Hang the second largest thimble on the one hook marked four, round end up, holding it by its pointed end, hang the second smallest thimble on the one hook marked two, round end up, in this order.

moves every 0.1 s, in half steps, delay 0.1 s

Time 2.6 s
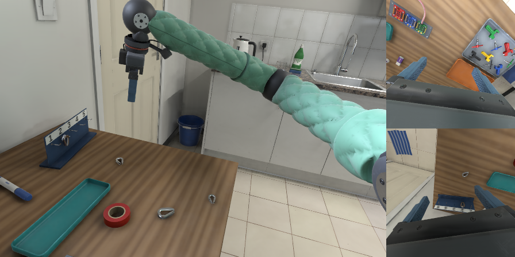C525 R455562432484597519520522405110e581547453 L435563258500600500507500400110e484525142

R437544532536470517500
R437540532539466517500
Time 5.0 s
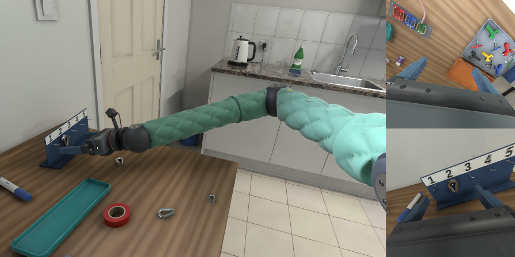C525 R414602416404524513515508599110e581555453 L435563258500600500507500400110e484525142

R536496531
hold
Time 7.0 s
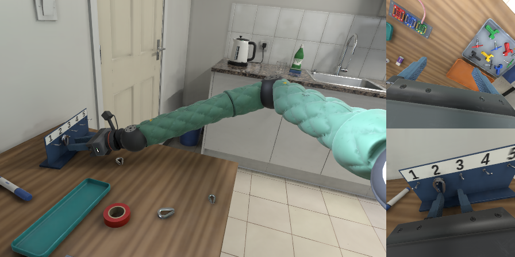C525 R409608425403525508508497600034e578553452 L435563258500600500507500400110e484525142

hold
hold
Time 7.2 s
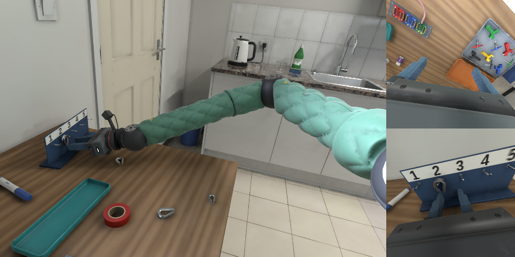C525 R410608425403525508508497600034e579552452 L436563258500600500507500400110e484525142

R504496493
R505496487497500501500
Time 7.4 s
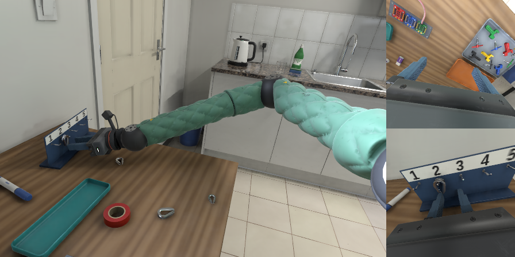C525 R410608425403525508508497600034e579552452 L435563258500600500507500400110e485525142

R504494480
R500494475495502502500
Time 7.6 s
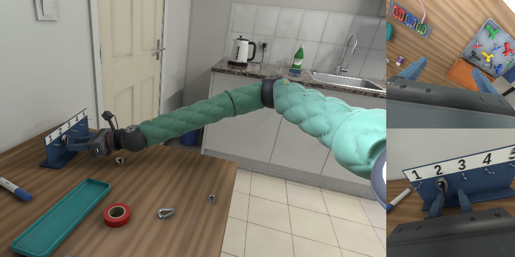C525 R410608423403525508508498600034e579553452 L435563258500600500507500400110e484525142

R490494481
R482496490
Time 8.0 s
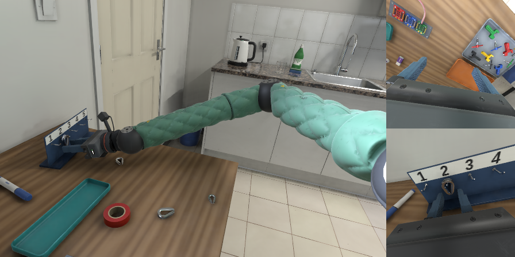C525 R407608420403524508508500600034e577556452 L435563258500600500507500400110e484525142

R496496500
hold
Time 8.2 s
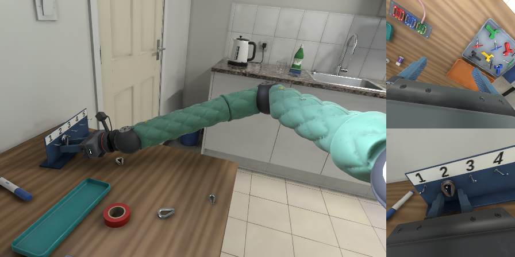C525 R406608421403524508508500600034e576558452 L435564258500600500507500400110e484525142

hold
hold
R503494499
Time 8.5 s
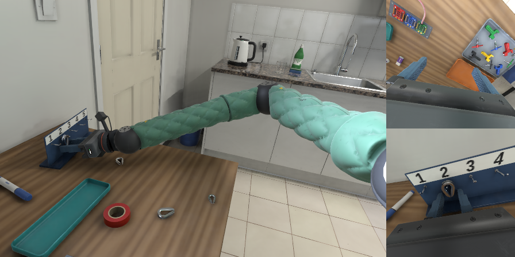C525 R405608420403524508508500600034e575558452 L436563258500600500507500400110e485525142

R503494499499500502497
hold
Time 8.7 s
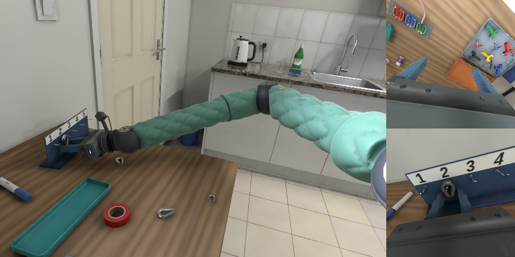C525 R405607421403524508508500600034e575558452 L435563258500600500507500400110e485525142

R503496499500500500497
hold
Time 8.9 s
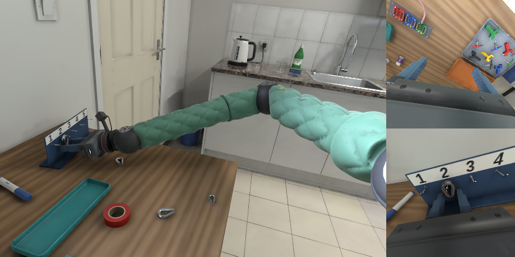C525 R405607421403524508508500600029e575558452 L435563258500600500507500400110e484525142

R503496499500500500497
hold
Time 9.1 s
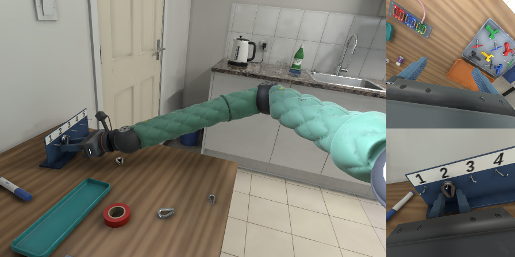C525 R405607421403524508508500600026e575558452 L435563258500600500507500400110e484525142

R503496499500500500497
hold
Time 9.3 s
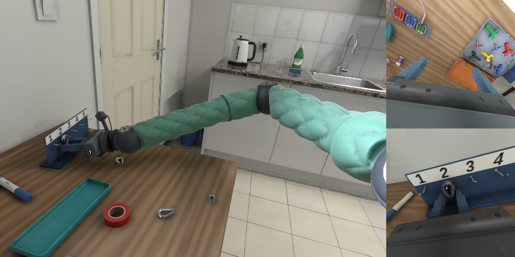C525 R405607421403524508508500600023e575558452 L435563258500600500507500400110e484525142

R504496497500500500497
hold
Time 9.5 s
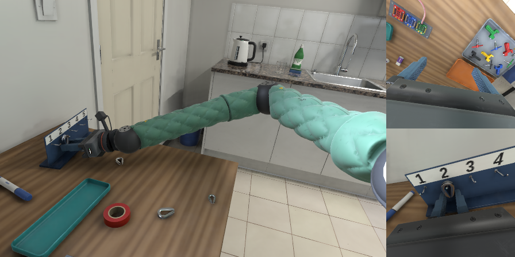C525 R405607421403524508508500600020e575558452 L435563258500600500507500400110e484525142

R503496499502500501497
hold
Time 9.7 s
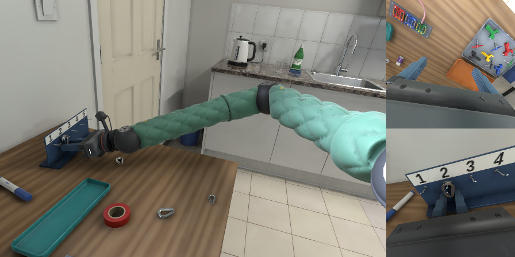C525 R405607420403524508508500600020e575558452 L435563258500600500507500400110e484525142

hold
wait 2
R504490497
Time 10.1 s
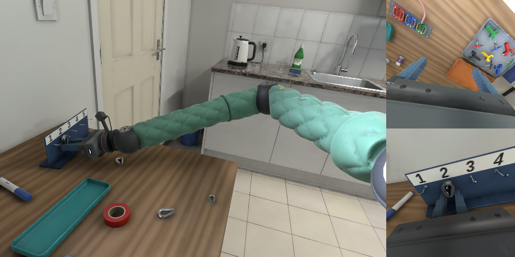C525 R405607421403524508508500600020e575558452 L435563258500600500507500400110e484525142

R505484498
R513482498
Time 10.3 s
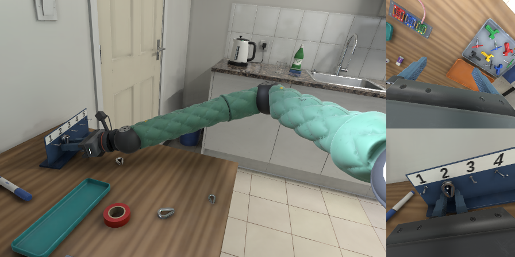C525 R405607420403524508508500600020e575558452 L435563258500600500507500400110e484525142

R522486498
R529490497
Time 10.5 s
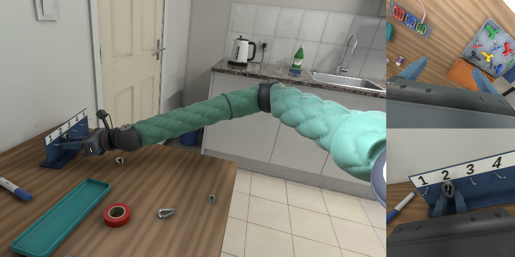C525 R407605420403524508508500600020e576557452 L435563258500600500507500400110e484525142

R532494499
R535498507
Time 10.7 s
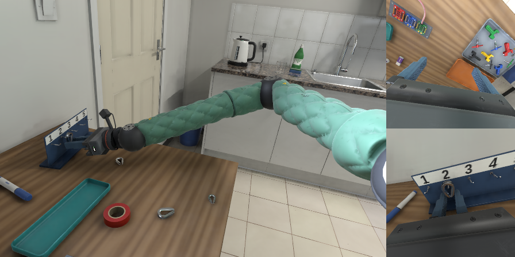C525 R410605420403524508508500600020e578554452 L436563258500600500507500400110e485525142

R531496522
R523496542
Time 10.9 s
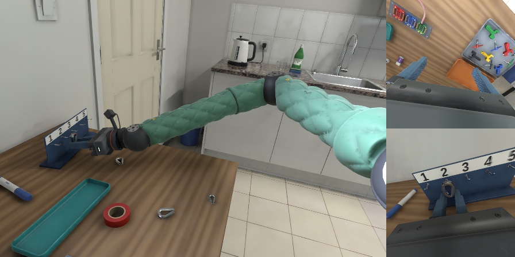C525 R413605422403524508508500600020e581548453 L436563258500600500507500400110e484525142

R514496562
R507498570
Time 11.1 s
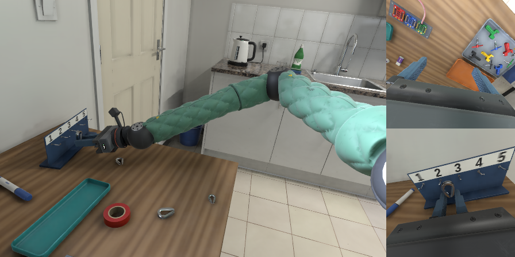C525 R415605427403524508508500600020e582546453 L436563258500600500507500400110e484525142

R506496572
R507496563
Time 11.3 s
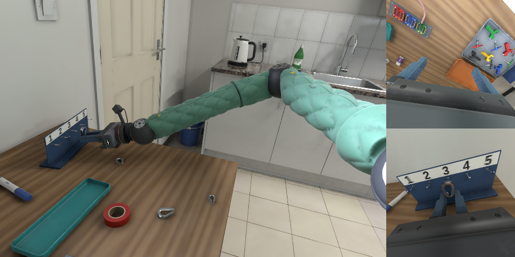C525 R415605434403524508508500600020e583543453 L435563258500600500507500400110e484525142

R506496551500500500500
R506494535
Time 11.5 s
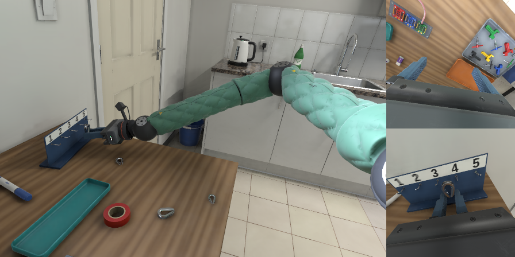C525 R415605441403524508508500600020e584541453 L435563258500600500507500400110e484525142

R505496521
R504496509
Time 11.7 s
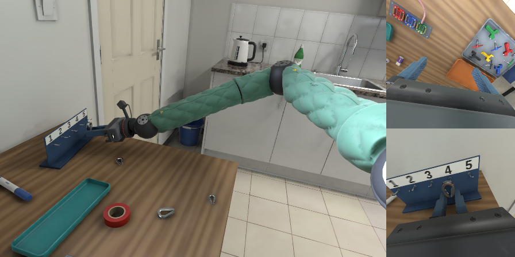C525 R416605444403524508508500600020e585540453 L436563258500600500507500400110e485525142

hold
hold
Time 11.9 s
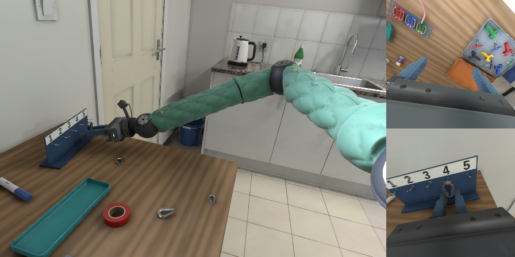C525 R416605445403524508508500600020e585540453 L435563258500600500507500400110e485525142

hold
R498494499
R491494500
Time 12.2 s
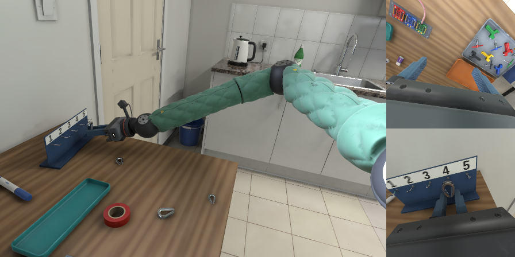C525 R415605445403524508508500600020e585540453 L436563258500600500507500400110e484525142

R484496500
R479498500
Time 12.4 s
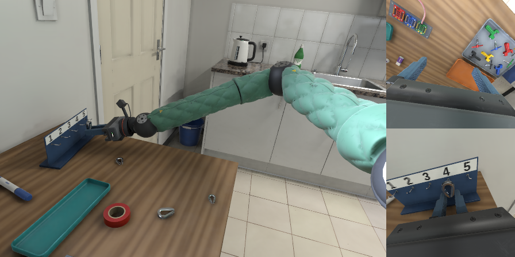C525 R414605445403524508508500600020e584541453 L436563258500600500507500400110e484525142

R478496502
R479496500
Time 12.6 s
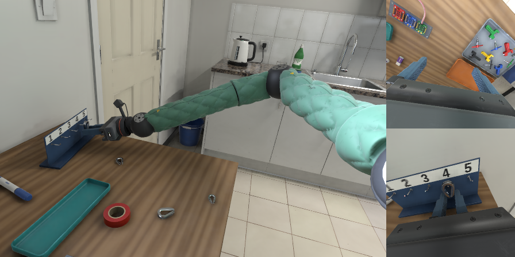C525 R411605445403524508508500600020e583543453 L435563258500600500507500400110e485525142

R483500502
R487504500
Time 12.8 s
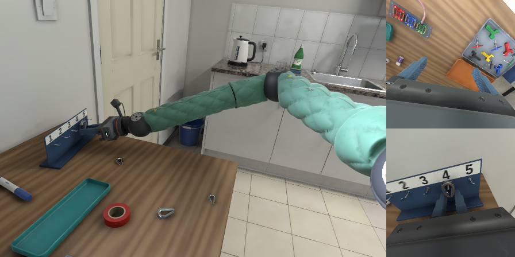C525 R408605445403524508508500600020e581548453 L435563258500600500507500400110e485525142

R496508500
R500506500
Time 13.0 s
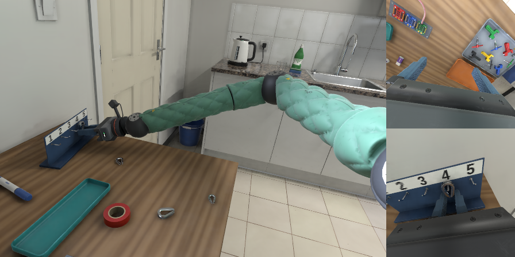C525 R407606445403524508508500600020e580549453 L435563258500600500507500400110e484525142

R504502500
hold
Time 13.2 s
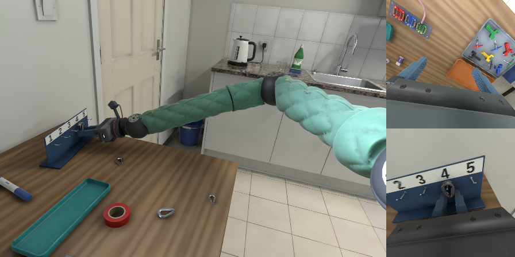C525 R407607445403524508508500600020e580550453 L435563258500600500507500400110e485525142

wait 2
R504496497500500500520
hold
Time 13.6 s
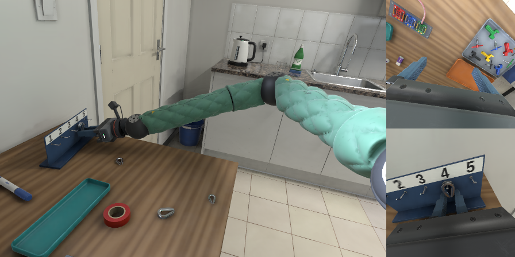C525 R407607445403524508508500600020e580550453 L436563258500600500507500400110e485525142

hold
R504496500
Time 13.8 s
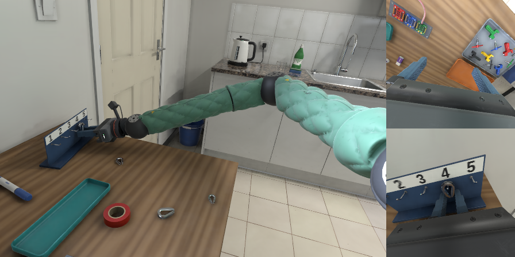C525 R407607445403524508508500600040e580550453 L435563258500600500507500400110e485525142

hold
hold
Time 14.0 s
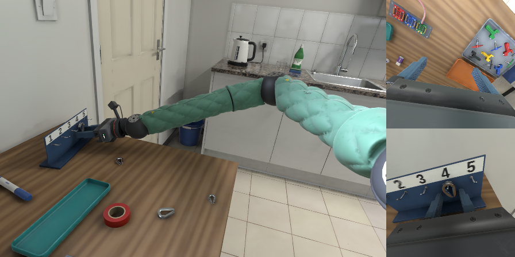C525 R407607445403524508508500600040e580550453 L435563258500600500507500400110e485525142

hold
hold
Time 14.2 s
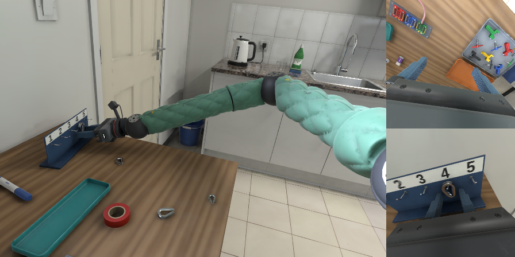C525 R407607445403524508508500600040e580550453 L435563258500600500507500400110e485525142

hold
hold
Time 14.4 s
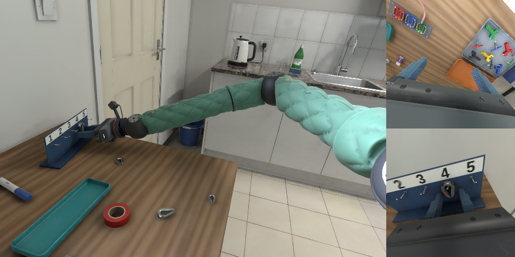C525 R407607445403524508508500600040e580550453 L435563258500600500507500400110e485525142

hold
hold
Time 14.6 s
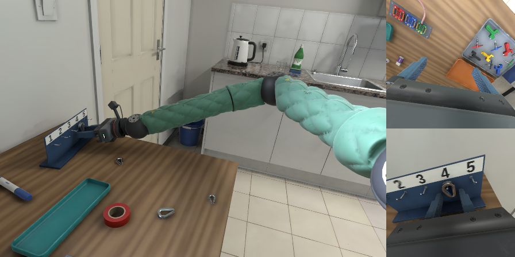C525 R407607445403524508508500600040e580550453 L435563258500600500507500400110e485525142

hold
hold
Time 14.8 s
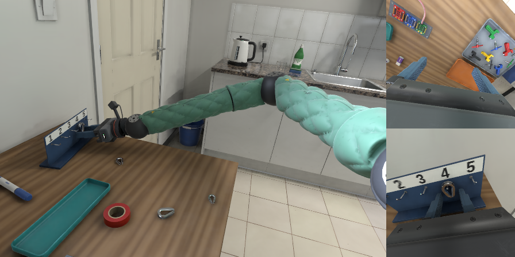C525 R407607445403524508508500600040e580550453 L435563258500600500507500400110e485525142

hold
hold
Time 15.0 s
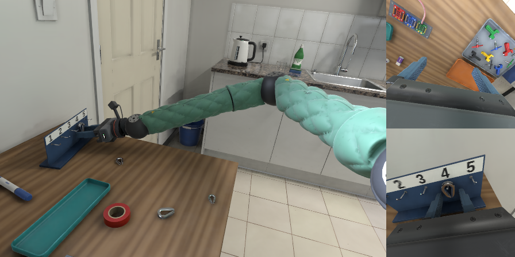C525 R407607445403524508508500600040e580550453 L435563258500600500507500400110e485525142

hold
hold
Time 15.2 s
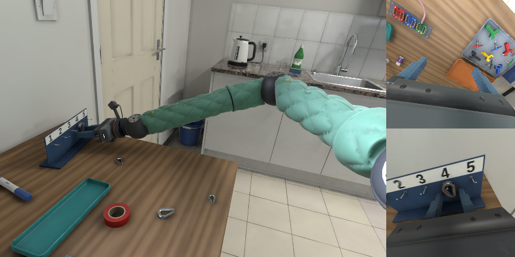C525 R407607445403524508508500600040e580550453 L435563258500600500507500400110e485525142

hold
hold
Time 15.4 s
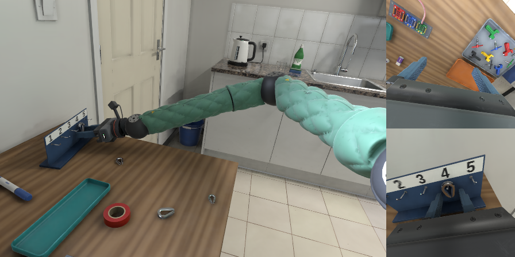C525 R407607445403524508508500600040e580550453 L435563258500600500507500400110e485525142

hold
hold
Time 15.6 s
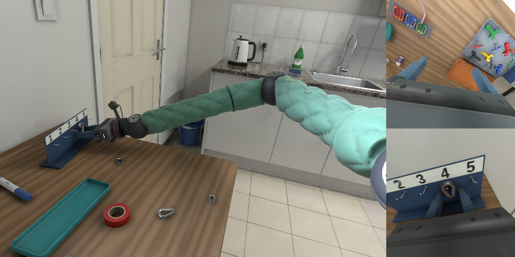C525 R407607445403524508508500600040e580550453 L435563258500600500507500400110e485525142

hold
hold
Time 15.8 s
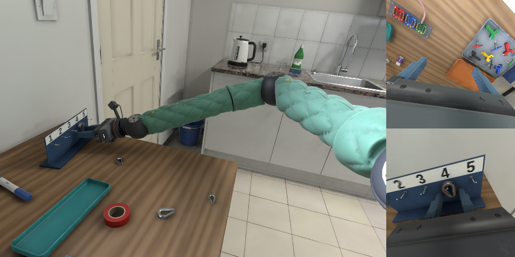C525 R407607445403524508508500600040e580550453 L435563258500600500507500400110e485525142

hold
hold
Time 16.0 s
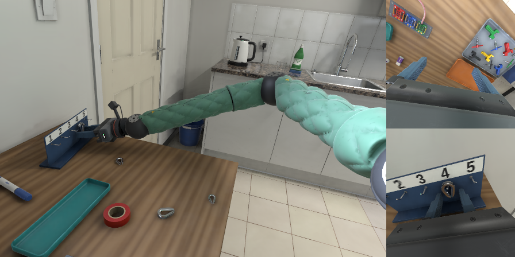C525 R407607445403524508508500600040e580550453 L435563258500600500507500400110e485525142

hold
hold
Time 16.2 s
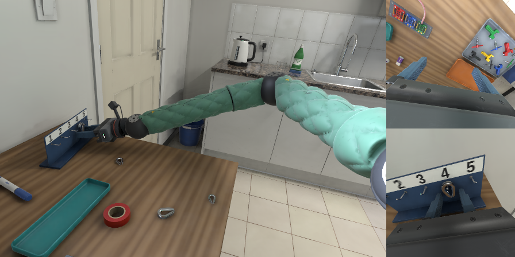C525 R407607445403524508508500600040e580550453 L435563258500600500507500400110e485525142

hold
hold
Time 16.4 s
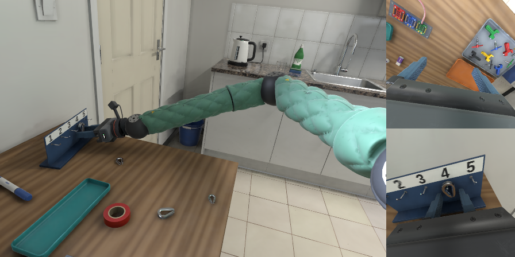C525 R407607445403524508508500600040e580550453 L435563258500600500507500400110e485525142

hold
R514496499
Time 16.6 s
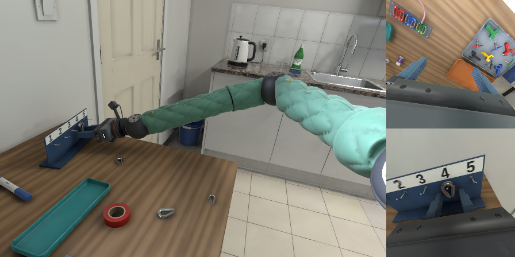C525 R407607445403524508508500600040e580550453 L435563258500600500507500400110e485525142

R529496497
R553490495505496496500
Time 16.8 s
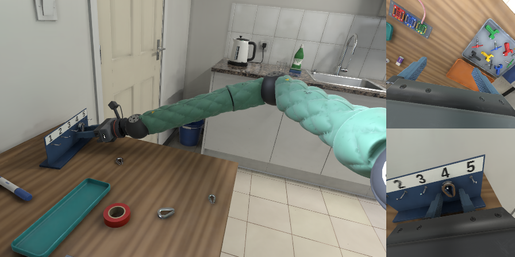C525 R408607445403524508508500600040e580549453 L435563258500600500507500400110e485525142

R575482488508492489500
R595468484513488480500
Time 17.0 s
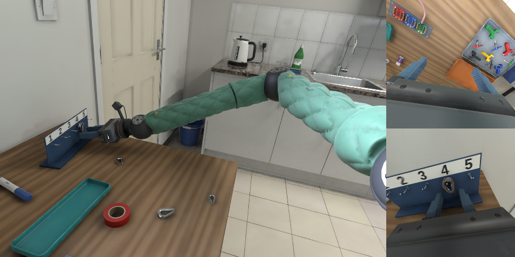C525 R413607445404525507507499600040e583543453 L435564258500600500507500400110e485525142

R608460477519482474497
R611452467522476469500
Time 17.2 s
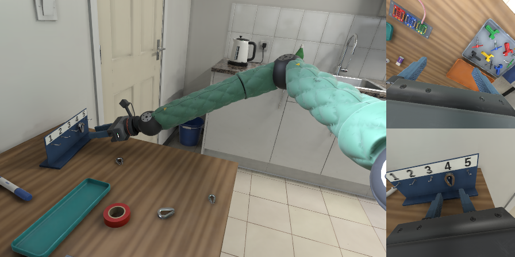C525 R422605443405531505503494600040e588531453 L436563258500600500507500400110e485525142

R612448458523472467500
R610448448524466465500
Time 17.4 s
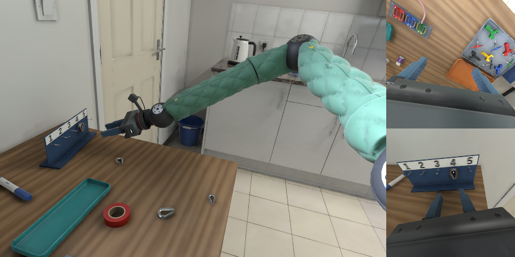C525 R436599439410543499492485599037e596505447 L436563258500600500507500400110e485525142

R611452442522462464496
R612456436522458464500
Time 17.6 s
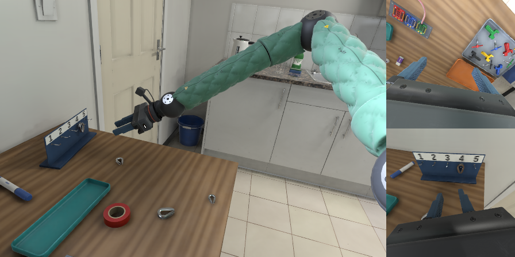C525 R444595436414551495482480596037e598497444 L436563258500600500507500400110e484525142

R612462433519454465500
R612470429515450467500
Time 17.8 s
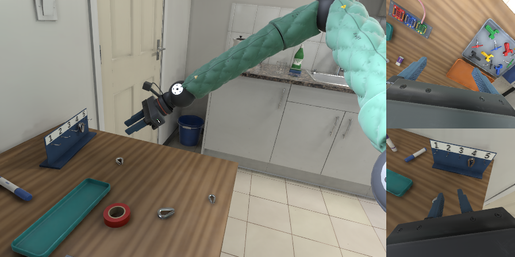C525 R456591429423562488466476591033e603484438 L435563257500600500507500400110e484525142

R614478425513446468500e542458473
R616486422511444472500e540476481
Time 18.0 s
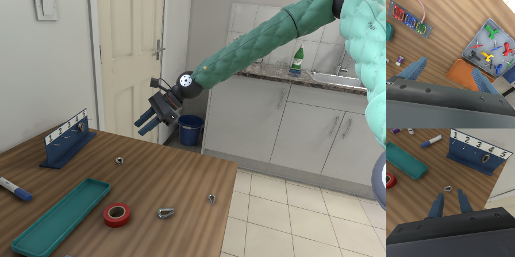C525 R467588422433571480449475582033e609476433 L436563257500600500507500400110e484525142

R616492420507442474497e538490489
R613502418502442476500e534510500
